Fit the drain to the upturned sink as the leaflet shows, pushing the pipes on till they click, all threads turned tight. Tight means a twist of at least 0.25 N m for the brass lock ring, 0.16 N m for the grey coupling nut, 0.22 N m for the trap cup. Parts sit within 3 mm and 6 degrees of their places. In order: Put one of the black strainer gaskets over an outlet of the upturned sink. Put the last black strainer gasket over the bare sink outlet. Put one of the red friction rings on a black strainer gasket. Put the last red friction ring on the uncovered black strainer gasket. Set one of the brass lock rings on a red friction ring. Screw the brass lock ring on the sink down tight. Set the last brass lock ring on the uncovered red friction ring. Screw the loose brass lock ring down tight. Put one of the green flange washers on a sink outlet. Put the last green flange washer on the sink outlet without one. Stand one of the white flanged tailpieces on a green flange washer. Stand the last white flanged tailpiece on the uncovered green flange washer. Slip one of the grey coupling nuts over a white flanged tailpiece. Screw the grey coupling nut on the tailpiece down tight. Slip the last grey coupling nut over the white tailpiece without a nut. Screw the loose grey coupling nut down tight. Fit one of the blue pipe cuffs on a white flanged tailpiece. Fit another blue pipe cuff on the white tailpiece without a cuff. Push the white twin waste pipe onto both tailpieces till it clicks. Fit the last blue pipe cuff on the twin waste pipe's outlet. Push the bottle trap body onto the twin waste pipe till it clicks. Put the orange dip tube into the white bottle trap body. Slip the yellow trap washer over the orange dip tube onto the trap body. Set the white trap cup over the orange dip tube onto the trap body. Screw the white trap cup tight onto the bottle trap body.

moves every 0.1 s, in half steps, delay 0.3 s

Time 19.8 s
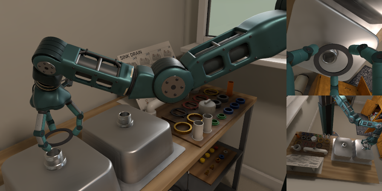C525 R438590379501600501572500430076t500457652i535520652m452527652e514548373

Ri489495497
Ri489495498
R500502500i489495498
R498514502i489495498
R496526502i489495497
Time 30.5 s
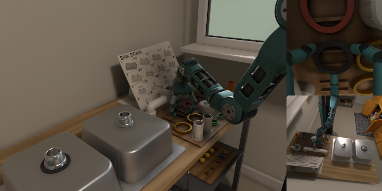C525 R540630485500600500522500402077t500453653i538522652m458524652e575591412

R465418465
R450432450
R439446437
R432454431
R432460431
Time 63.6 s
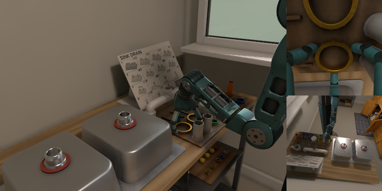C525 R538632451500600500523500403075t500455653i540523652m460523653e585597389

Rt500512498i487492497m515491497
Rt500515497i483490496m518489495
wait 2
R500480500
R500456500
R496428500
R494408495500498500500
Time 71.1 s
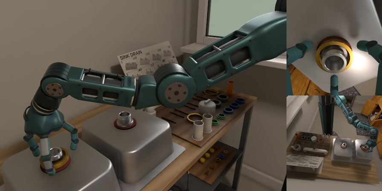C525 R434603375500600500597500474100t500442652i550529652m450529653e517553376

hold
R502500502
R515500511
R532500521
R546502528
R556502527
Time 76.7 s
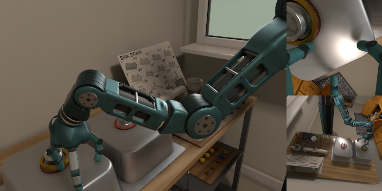C525 R453604362500600500597500475096t500447653i550529652m450529653e531572370

R450498548t500495499
R463498557
R472500550t500500499
R477500540t500503500
R486498523
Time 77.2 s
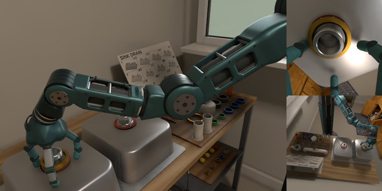C525 R438604368501600500597499476102t500438652i550529652m450529653e520559372

Rt500503501
R500500500
hold
R502500502
R515500511
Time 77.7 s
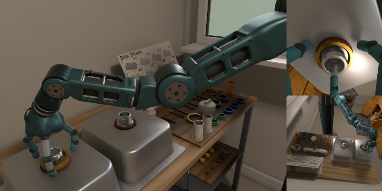C525 R434604375500600500597500475100t500441652i550529652m450529653e517554376

R530500522
R544500528
R552500528
R558502519
R563502507
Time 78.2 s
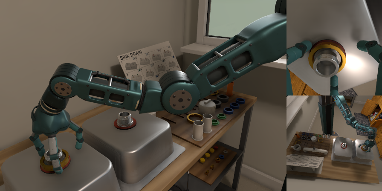C525 R439604378500600500597500475100t500442653i550529652m450529653e520559377

R561500485t500504500
R553500465t500505500
R538500449
R521500436t500502500
R498502432
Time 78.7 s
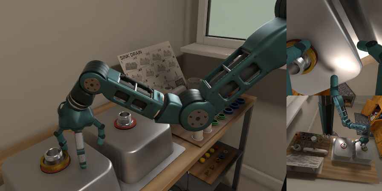C525 R455604380499600500597501475101t500441653i550529652m450529653e531573379

R481502437t500497500
R464500449t500496500
R451500462t500494500
R440498479t500493500
R435498495t500492500
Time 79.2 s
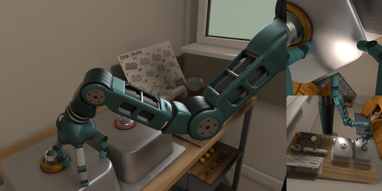C525 R457605365500600500597500475097t500447652i550529652m450529653e534575372

R437500513t500493500
R442500527t500495500
R457500542t500500499
R470498551t500502500
R480500552t500503500
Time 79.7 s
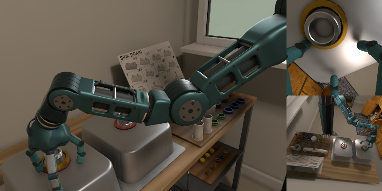C525 R441605362501600500597499476102t500439652i550529652m450529653e523561369

R488500543
R494500525
hold
hold
hold
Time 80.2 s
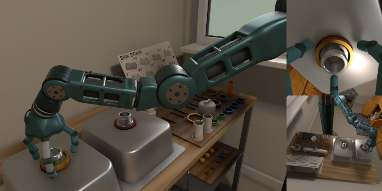C525 R434605375500600500597500475100t500441652i550529652m450529653e517554376

R500500500500496500500t500502500i497498500m502499500
R500500500500492500500t500504500i495497500m504498500
R500500502500490500500t500504500
R500500500500488500500t500503500i496497500m504498500
R500500500500488500500t500503500m504498500
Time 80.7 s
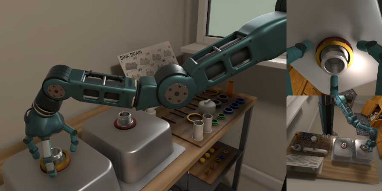C525 R434605375500600500597500478098t500443652i549528652m450529653e517554376

R500500500500490500500t500502500i497498500
Rt500507499i492495499m508495499
Rt500501500i499499500m501499500
Rt500501500i502501500
Rt500504501i497498501m503498501
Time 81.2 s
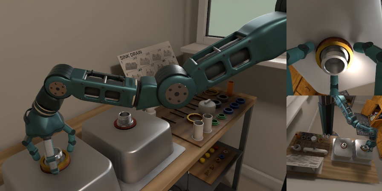C525 R434605375500600500599500487086t500448652i543525652m456525653e517555377

hold
Rt500505500m504497500
Rt500505500i500500499m505497500
Rt500505500m501500500
Rt500503500i495497499m504498499
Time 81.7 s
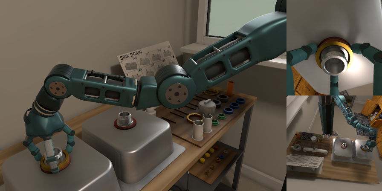C525 R434605375500600500599500487074t500454653i539523653m461522653e517555377

Rt500507498i488493498m510494497
Rt500511497i482490496m516491495
Rt500512497m517491495
Rm516491496
R500498500
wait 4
R500496500
hold
hold
R500496500500512500500
R500496500500524500500
R500496500500528500500
R500496500500530500500
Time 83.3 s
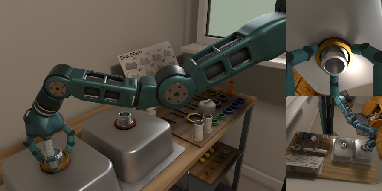C525 R434605375500600500599500487070t500457652i538522652m463522652e517555377

R500496500500530500500
R500496500500530500500
R500496500500530500500
R500496500500528502500
R502496500500522502500i483491496m517492496
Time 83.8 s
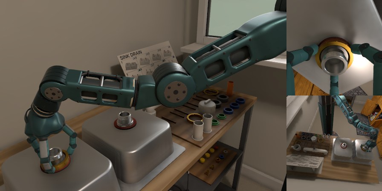C525 R434605375500600500593500463070t500457652i538522652m463522652e516552375

R500498500500494500500i483491496m517492496
Rm517492496
Rm516492496
Ri483491496m517492496
Ri483491496m517492496
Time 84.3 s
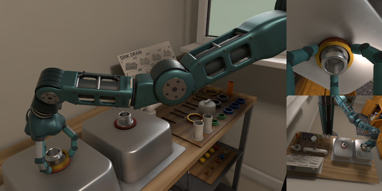C525 R434605375500600500587500450070t500457652i538522652m463521652e515550374

R500498500500504500500i483491496m517492496
R500498500500518500500i483491496m517492496
R500498500500526500500i483491496m517492496
Ri483491496m517492496
R500498500500506500500m517492496
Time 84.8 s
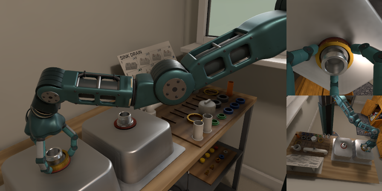C525 R434605375500600500586500450070t500457652i538522652m463522652e515550373

Rm517493496
Rm517493496
Ri483491497m517493496
Rm517493496
Rt500508499i489494498m511495498
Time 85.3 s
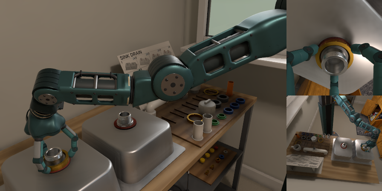C525 R434605375500600500581500442070t500457652i538522652m463522652e514547373

Rt500502500i497499500m503499500
Rt500499500i501500500m499500500
Rt500499500i501501500m499501500
Rt500498500m499501500
Rt500497500i501501500m498501500
R502500500500502500500t500494500i504503500m495503500
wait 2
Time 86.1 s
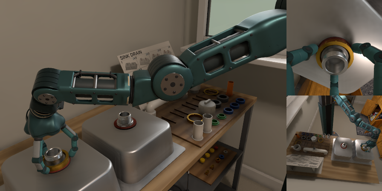C525 R434604375500600500580500440075t500455652i540523653m461523653e514547373

Ri501500500
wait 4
R500502500
hold
hold
R500482500
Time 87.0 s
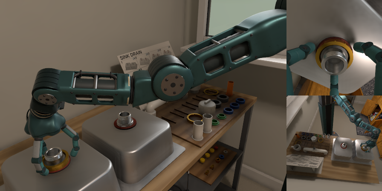C525 R434604375500600500580500440085t500449652i544525653m456525653e514547372

R502464502t500501500i499499500m501499500
R515450511500504500500i499500500m501500500
R532446525500508500500
R556458546500512500500
R575474560500518498500
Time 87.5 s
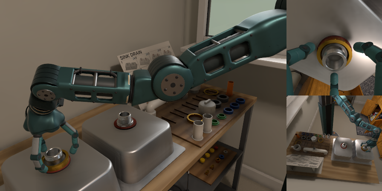C525 R434601375500600500580500440085t500449652i544525653m456525653e514547372

R586486565500520498500
R588492567500520498500
R586496567500520498500
R586500567500520498500
R586502567502520498500
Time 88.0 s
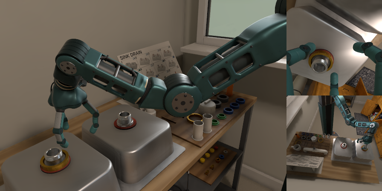C525 R450591387499600500571500430084t500450652i544525653m456525653e522563378

R586504569502522498500
R586506569500522496500
R586508567500520496500
R586510567502520498500
R584512567502520498500
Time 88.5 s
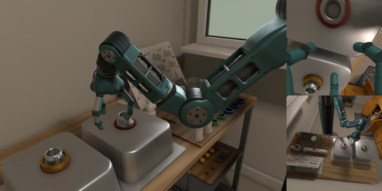C525 R474590406499600500556501417084t500450652i544525653m456525653e535576387

R584512567500520498500
R584514565500520498500
R584516565500520500500
R584518565500520500500
R584520565502520498500
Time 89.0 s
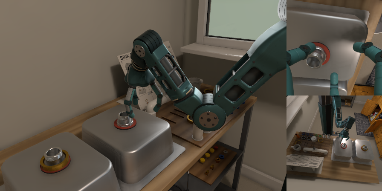C525 R498593424500600500539500408084t500450652i544525653m456525653e547584395

R584522565502520498500
R582524565500520498500
R582526563500520498500
R580530564502520500500
R579536562502520500500
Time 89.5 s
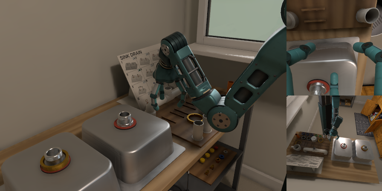C525 R521598442500600500521500402084t500450652i544525653m456525653e562590402

R579544560502518500500
R575552556502518500500
R562562549500516498500
R549568540500512498500
R528558522502506500500
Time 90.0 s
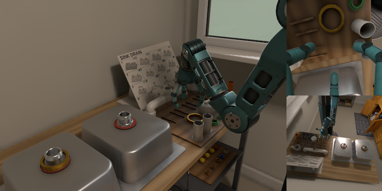C525 R543608460500600500502500400084t500450652i544525653m456525653e575593403

R511544509
R502524502
hold
hold
hold
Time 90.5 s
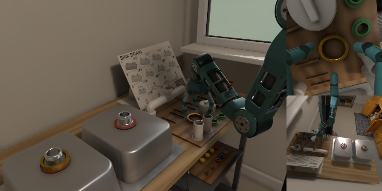C525 R555624469500600499493499400084t500450652i544525653m456525653e582595400

R500518500
R502536500
R502538500
R500528500
R500516500
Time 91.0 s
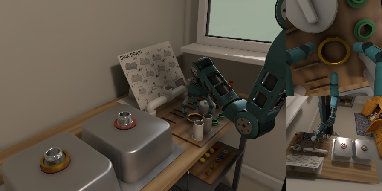C525 R555627469500600500493500400084t500450652i544525653m456525653e582596399

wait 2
Rt500503500i498499500m502499500
Rt500505500i496498500m504498500
Rt500505500i496497500m504497500
Rt500505500i496497500m504497500
Rt500505500i495497500m504497500
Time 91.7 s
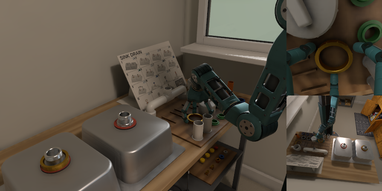C525 R555632469500600500493500400083t500451652i543525653m457525653e584596396

Rt500499500i495497500m501500500
Rt500501500i499499500
Rt500506499i493496498m508496498
Rt500513497i487493496m515491496
Rt500516497i482490495m519489495
hold
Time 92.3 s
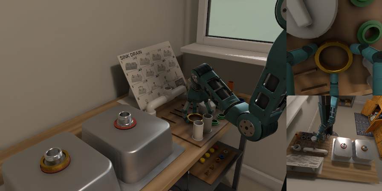C525 R555632469500600500493500400072t500456653i537521653m461523652e584596396

hold
R500480500
R498458498
R485436493500496500500
R471420484500490500500
R454420474500482500500
R441430465500476500500
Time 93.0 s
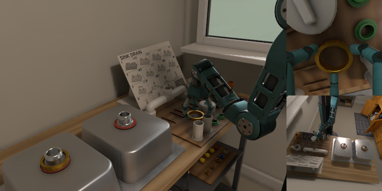C525 R554626468500600500493500400070t500457653i537521652m462522652e583596398

R430438458498472500500
R426444456498470500500
R424450456500468500500
R422454454500468500500
R420458452498468500500
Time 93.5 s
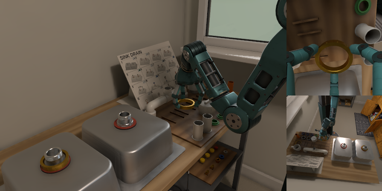C525 R539607459500600500514500401070t500457653i537521652m462522652e575593403

R420462452498468500500
R418464451498468502500
R418466451500466502500
R416470451500466500500
R415474449498466500500
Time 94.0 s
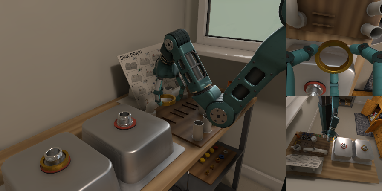C525 R517595446501600500543500410070t500457653i537521652m462522652e561589406

R415480449498466502500
R416486451500466502500t500514496m517489495
R420496452500468502500m517489495
R428508456500472502500m517489495
R454522472500482502500m517489496
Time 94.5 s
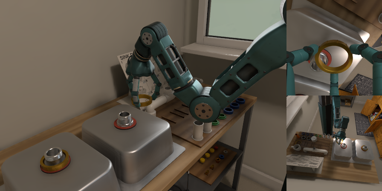C525 R494589433501600500570500429070t500457653i537521652m462522652e546582403

R481526488500492502500m517489496
R496518498t500514497m517488496
Rm517488496
R502500502498500500500m517488496
Rm517488495
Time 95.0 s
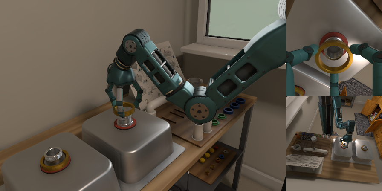C525 R480593424500600500582500443070t500457652i537521652m462522652e541579399

R500498500m517488495
R500500500m517488495
R500516500m517488495
R500534500m517488495
R500536500m517488495
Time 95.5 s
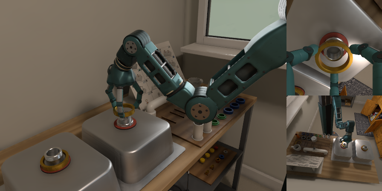C525 R480593425500600499582500443070t500457652i537521652m462522652e542580399

R500530500m517488495
R500522500m517488495
R500516500502502500500m517488495
R502508500502514500500m517488495
R500500500500528502500m517488495
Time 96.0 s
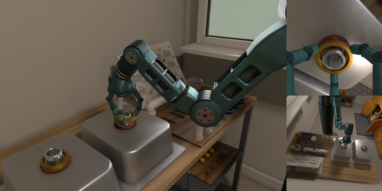C525 R480601425500600499582500443070t500457652i537521652m462522652e545582398

R500500500500534500500m516488496
R500500500500534500500m517488496
R500500500500534500500m516488496
R500498500500534500500m516488496
R500498500500534500500m517488495
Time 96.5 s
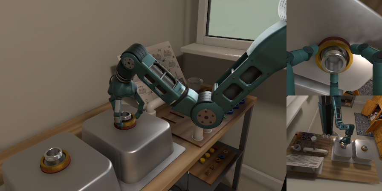C525 R480603425500600500569500427070t500457652i537521652m462522652e545583396

R500500500500534500500m517488495
R500500500500534500500m517488495
R500498500500534500500m516488495
R500498500500534500500m516487495
R500500500500534498500m516487495
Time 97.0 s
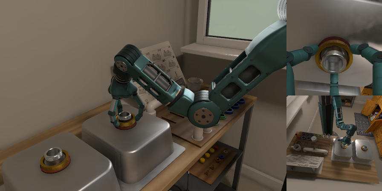C525 R480603425500600500541500409070t500457652i537521652m462522652e542581395

R500498500500534500500m516487495
R500498500500534500500m516487496
R500498500500534500500m516487496
R500500500500530500500t500511498i487492497m512490497
R500500500500518500500t500504499i496497499m504497499
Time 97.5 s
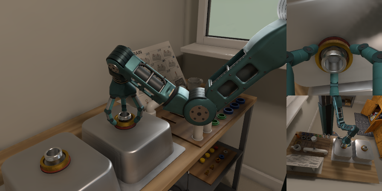C525 R480603424500600500510500400070t500457652i537521652m462522652e539578394

Rt500499500i501500500m499500500
Rt500499500
Rt500498500i501501500m499501500
Rt500498500i502501500m498501500
Rt500495500i506503500m496503500
hold
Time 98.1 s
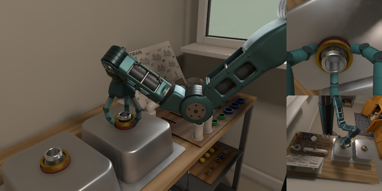C525 R480603424500600500492500400075t500454652i539522652m460523652e536576394

Rm498501500
Ri501501500
Rt500497500i502501500m498501500
R500500498500492500500t500492500i507504500m493504500
R500500498500482500500
R500500500500474500500
R500500502500472500500
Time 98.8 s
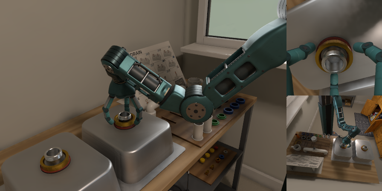C525 R480603424500600500492500400085t500449652i544525653m456525652e536576394

R500500500500470500500
R500500500500468500500
R500500500500468500500
R500500500500468500500
R500500500500466500500
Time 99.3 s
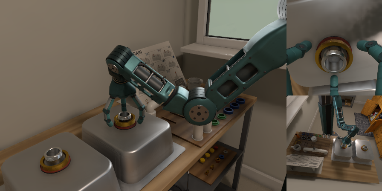C525 R480603424500600500516500401100t500442652i550529653m450529652e539579394

R500500500500466500500
R500500500500466500500
R500500500500468500500
R500500500500470502500
R500500500500472502500
